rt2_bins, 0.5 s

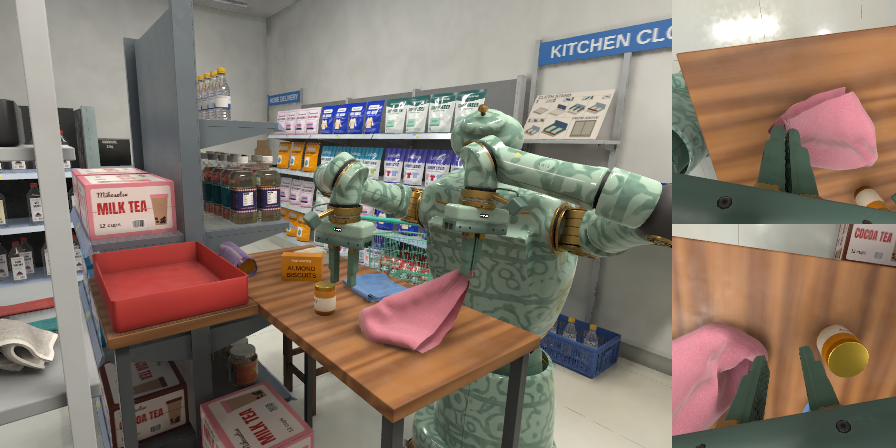R 630 -57 100, 0 0 -100, 22 -97 0, 30. L 483 135 137, 12 -1 -99, 88 -46 11, 2. Base. Camera 1176 509 374, -67 -72 -20, -74 68 2

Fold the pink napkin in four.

0 128 128 128 128 128 128 184 111 133 125 127 124 128 252 128 128 128
